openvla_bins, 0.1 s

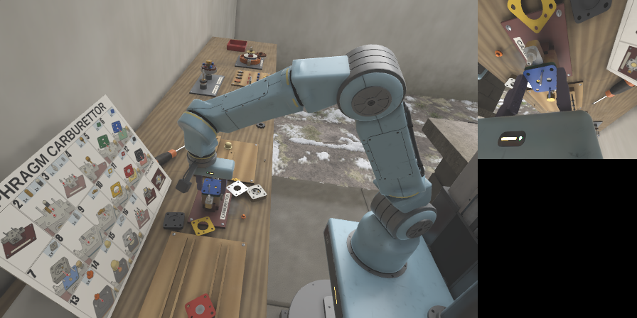R -95 70 722, -8 76 64, -99 -14 5, 50. Camera 579, 8 -79 -60

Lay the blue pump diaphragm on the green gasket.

128 128 128 128 128 128 166
